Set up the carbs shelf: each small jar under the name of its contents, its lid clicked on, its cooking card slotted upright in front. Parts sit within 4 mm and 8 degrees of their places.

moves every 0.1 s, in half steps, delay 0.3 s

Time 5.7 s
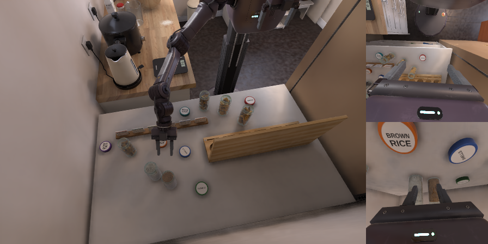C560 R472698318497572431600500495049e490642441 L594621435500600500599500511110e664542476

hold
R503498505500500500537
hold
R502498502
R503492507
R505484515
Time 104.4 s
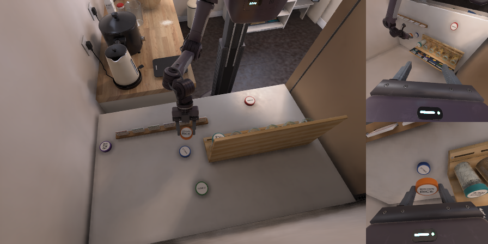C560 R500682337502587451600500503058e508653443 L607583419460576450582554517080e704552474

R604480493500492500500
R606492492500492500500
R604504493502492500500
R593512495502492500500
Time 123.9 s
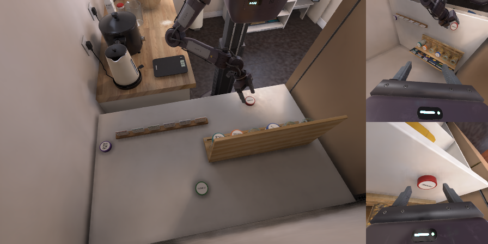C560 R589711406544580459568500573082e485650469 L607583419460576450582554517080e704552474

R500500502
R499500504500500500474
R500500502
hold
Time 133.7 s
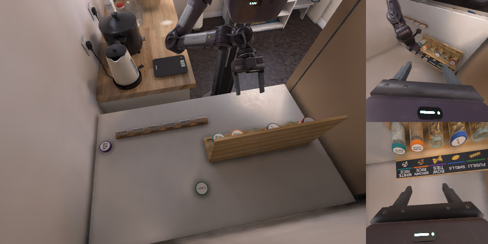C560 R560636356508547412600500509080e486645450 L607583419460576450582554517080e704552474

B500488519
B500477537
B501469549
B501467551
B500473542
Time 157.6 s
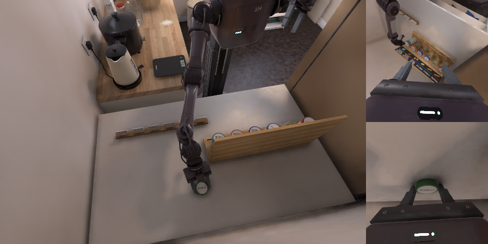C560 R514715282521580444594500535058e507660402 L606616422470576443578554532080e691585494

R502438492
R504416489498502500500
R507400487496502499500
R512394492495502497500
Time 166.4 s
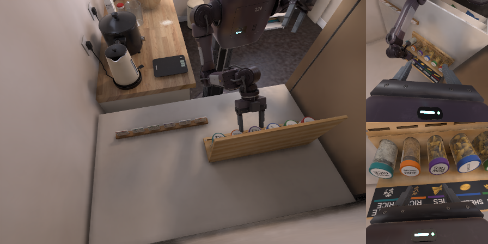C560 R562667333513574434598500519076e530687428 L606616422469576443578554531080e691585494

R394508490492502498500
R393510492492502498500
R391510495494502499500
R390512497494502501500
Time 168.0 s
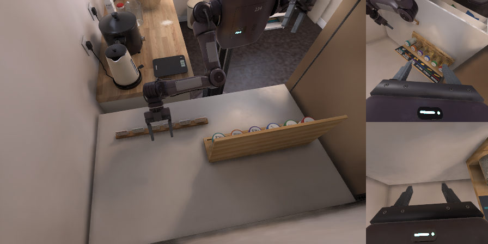C560 R467682333514565425598500518076e534669409 L606616422470576443578554532080e691585494

R403522543510502502500
R404522547510502502500
R404522549512502503500
R407522552514502503500
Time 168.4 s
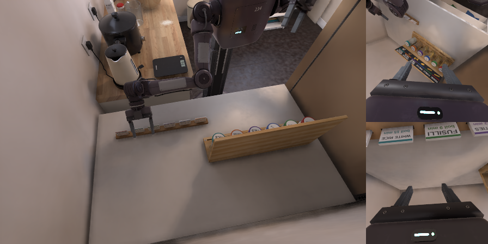C560 R447687339513569428598499518076e517667405 L605616422470576443578554531080e691585494

R408522556514502503500
R414520557516500503500
R432514549514500503500
R454508535509502504500
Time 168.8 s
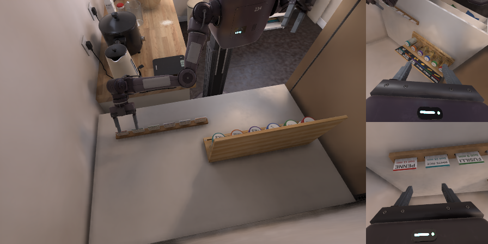C560 R423693350511576436599499516076e499667409 L605616422470576443578554531080e691585494

R478504518
hold
R502496502500500500500
hold
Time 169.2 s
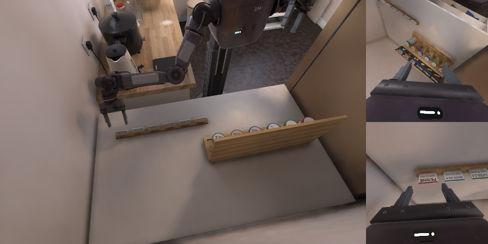C560 R409697359509582443599500516076e484667416 L605616422470576443578554531080e691585494

hold
hold
hold
R503498503
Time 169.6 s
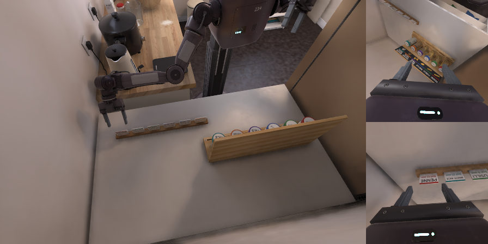C560 R409697359509582443599500516076e483667417 L605616422470576443578554532080e691585494

R505498503
hold
R503496503
hold
hold
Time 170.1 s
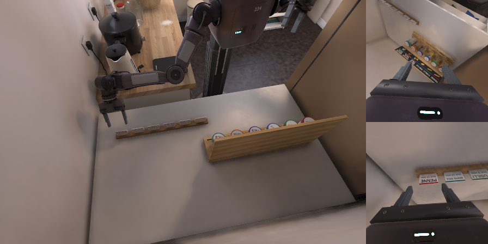C560 R409697360509582443599500516076e484667416 L605616422470576443578554532080e691585494

R502502500
R505508495
R509520488
R510528480
R509532475
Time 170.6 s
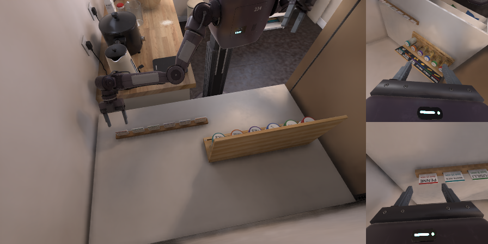C560 R409697359509582443599500516076e484667416 L605616422470576443578554532080e691585494

R509534477
R505524485
R504512493
hold
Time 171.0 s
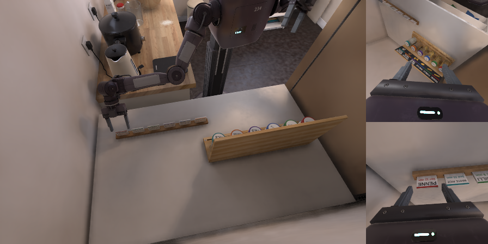C560 R411703355510582443599500516076e484670419 L605616422470576443578554532080e691585494

hold
R502496502500500500481
hold
hold
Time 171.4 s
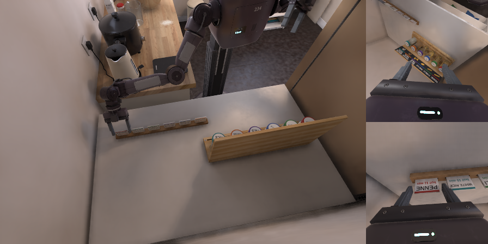C560 R412707352509582443599500516076e484671420 L605616422470576443578554532080e691585494

hold
hold
R502498502
R502498502500500502495
hold
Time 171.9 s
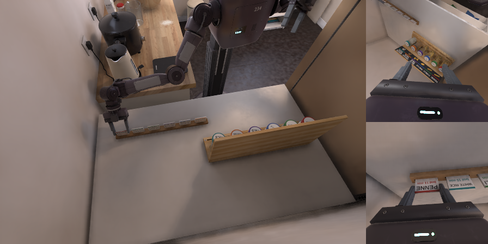C560 R412707352510582443599500516061e484671420 L605616422470576443578554532080e691585494

hold
R502490502
R502480502
R508468500498500500500
R518460492496500499500
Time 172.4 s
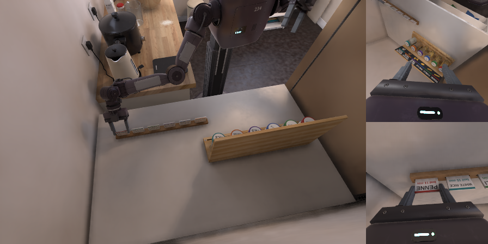C560 R412707352509582443599500516061e484671420 L605616422470576443578554532080e691585494

R539460480494500499500
R560466468492500498500
R579474456490500498500
R590478450488498497500
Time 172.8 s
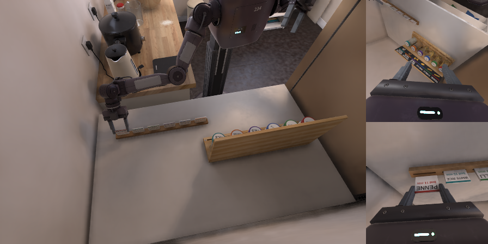C560 R413701351509581442599500516061e486670417 L605616422470576443578554532080e691585494

R596478451487498495500
R597476455489500496500
R599474460488500497500
R600472462488498497500
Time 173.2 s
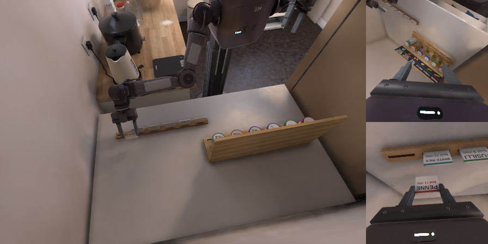C560 R430695342510577437599500516061e500671411 L605616422470577443578554532080e691585494

R601470466490498498500
R600470470492500498500
R602468475493500496500
R603466479493498496500
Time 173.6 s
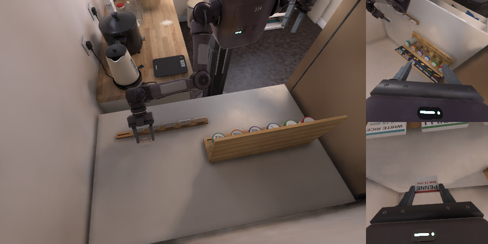C560 R452690332513570430599499517061e518672410 L605616422470577443578554532080e691585494

R601464485494498499500
R601464487494498499500
R602464491495498497500
R603464497497498497500
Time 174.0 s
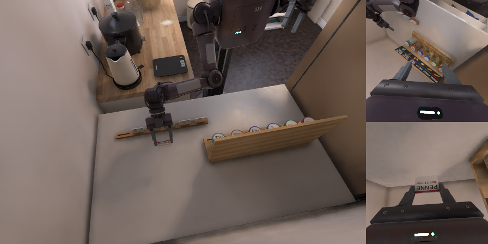C560 R475683326514566426599498517061e532675414 L606616422470577443578554532080e691585494

R602462501496498499500
R601462505
R600464509498498498500
R599464513
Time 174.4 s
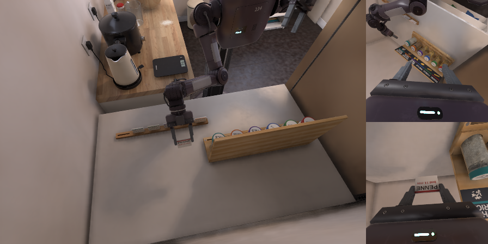C560 R498675324515564424598498518061e541680422 L606616422470576443578554532080e691585494

R601466517500496498500
R600468521e481512510
R601468524500498498500
R600472528502498498500
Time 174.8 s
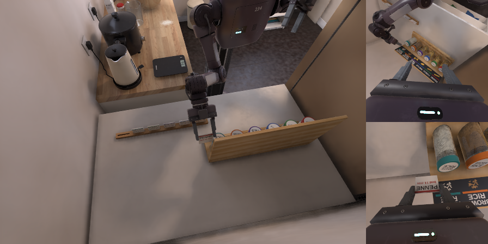C560 R521667325516562424598497518061e540686431 L606616422470576443578554532080e691585494

R600476531502496498500
R599480535504498499500
R598484537504498499500
R598488537504498499500
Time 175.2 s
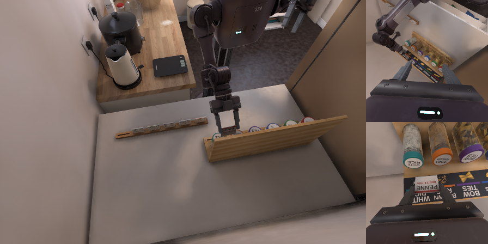C560 R544661331518563424598496520061e535689433 L606616422470576443578554532080e691585494

R600496540504498499500
R598504541504498499500
R598512541
R596518541504498499500
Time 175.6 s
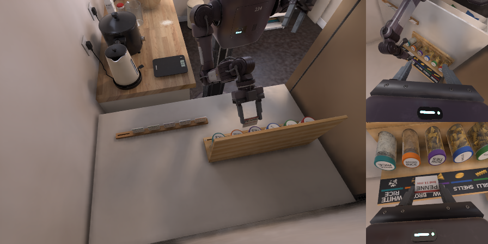C560 R566657339519565427598495521061e530688431 L606616422470576443578554532080e691585494

R594528540
R594536538502500498500
R589544533502500498500
R586552531
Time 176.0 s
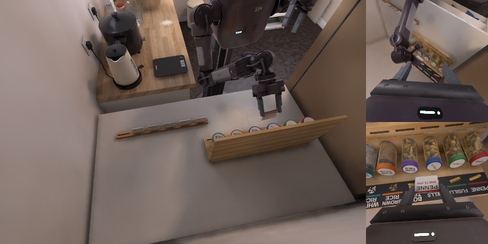C560 R588660348519568429598494521061e527686425 L606616422470576443578554532080e691585494

R582560528501500496500
R577566525
R573572520500500498500
R568574515
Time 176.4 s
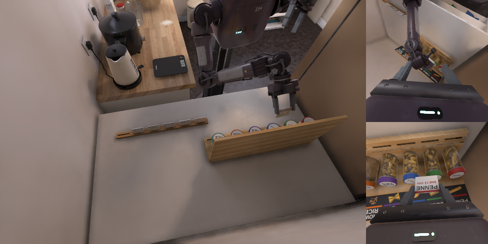C560 R607669355519569430598493520061e527681419 L606616422470576443578554532080e691585494

R561574511498500498500
R553568509
R538550506498500498500
R523530505
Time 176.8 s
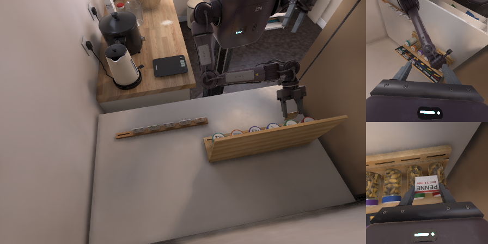C560 R626687360519568430598492519061e530675414 L606616422470576443578554532080e691585494

R509512504
R500502502
hold
hold
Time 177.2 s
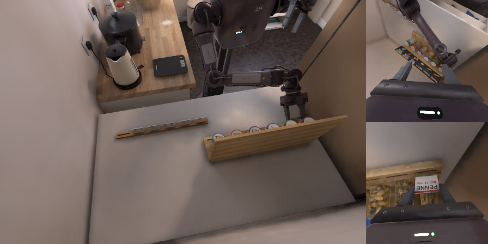C560 R635699361519567429598491519061e535672412 L606616422469576443578554532080e691585494

hold
hold
hold
R496498501
hold
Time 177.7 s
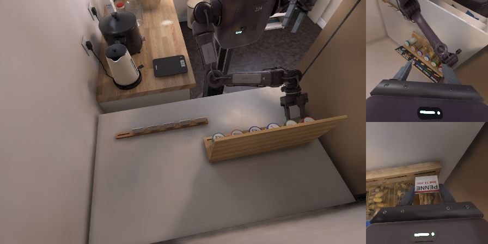C560 R635699361520567429598491519061e535672412 L606616422469576443578555532080e691585494

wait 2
R498502500
R498506500
R498508500
R496506501
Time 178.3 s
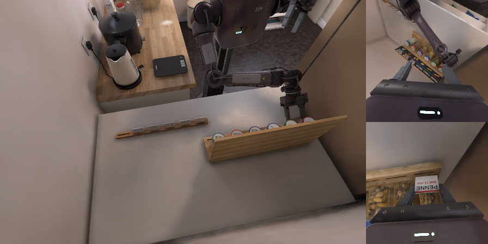C560 R635699361520567429598491519061e535672412 L606616422469576443578554532080e691585494

R496504501
R497504503
R497502505
R497502505
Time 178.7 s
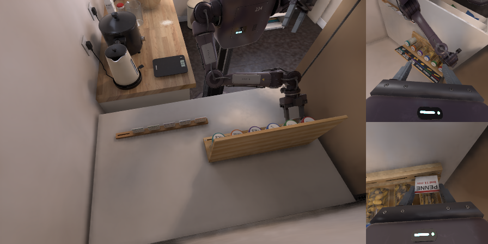C560 R635701361520567429598491519061e535672412 L606616422469576443578555532080e691585494

R495502505502502500500
R495502505505502503500
R496504501513502507500
R497506497522502513500
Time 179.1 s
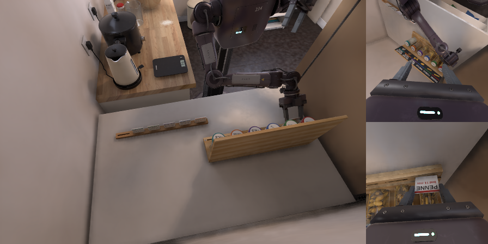C560 R635702361520567429598491519061e535672412 L606616422469576443578554532080e691585494

R501508494525502516500
R501510494521500515500
R500508498513500507500
R500506500
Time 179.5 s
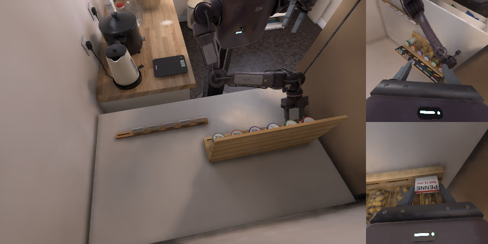C560 R635703360514576437598496517061e539674415 L606616422469576443578554532080e691585494

hold
hold
hold
hold
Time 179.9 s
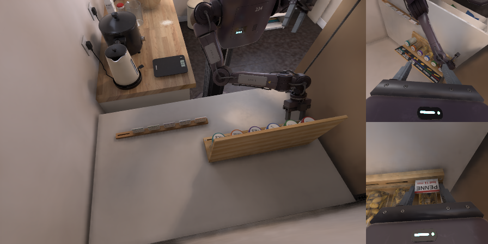C560 R636705359510582443599500516061e546674419 L606616422469576443578554532080e691585494

R498498502500500500514
hold
hold
R498498502
hold
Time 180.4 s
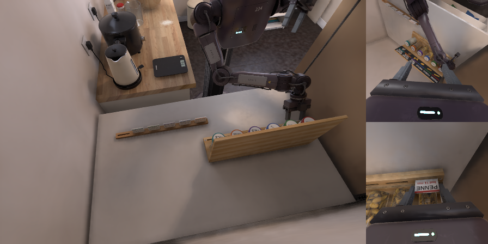C560 R636705359510582443599500516061e546674419 L606616422469576443578555532080e691585494

hold
hold
hold
hold
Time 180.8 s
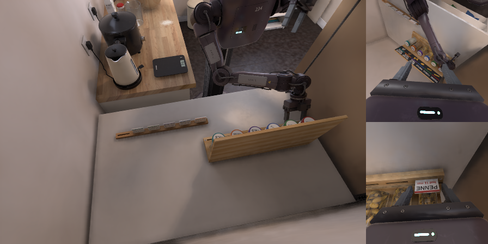C560 R636705359510582443599500516075e546674419 L606616422469576443578555532080e691585494

hold
hold
hold
hold
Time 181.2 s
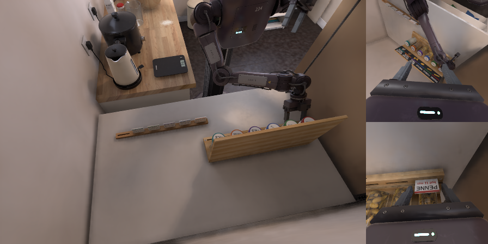C560 R636705359510582443599500516075e546674419 L606616422469576443578555532080e691585494

hold
hold
hold
hold
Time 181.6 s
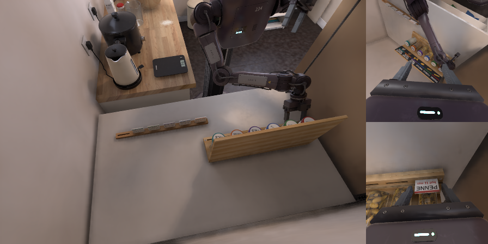C560 R636705359510582443599500516075e546674419 L606616422469576443578554532080e691585494

hold
hold
hold
hold
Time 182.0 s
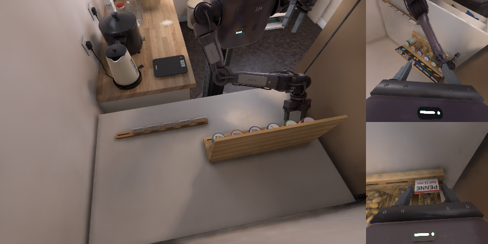C560 R636705359510582443599500516075e546674419 L606616422469576443578554532080e691585494

hold
hold
hold
hold
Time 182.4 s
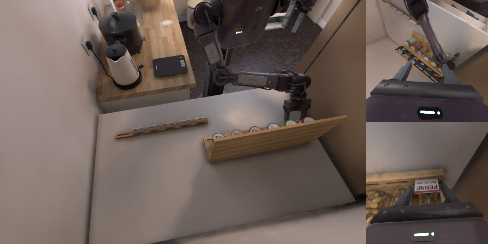C560 R636705359510582443599500516075e546674419 L606616422469576443578555532080e691585494

hold
hold
hold
hold
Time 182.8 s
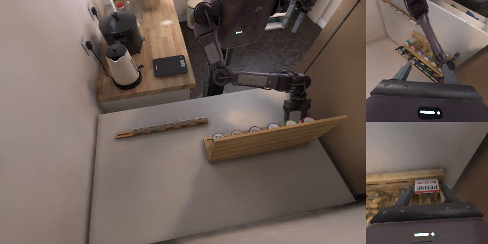C560 R636705359510582443599500516075e546674419 L606616422469576443578555532080e691585494

hold
hold
hold
hold
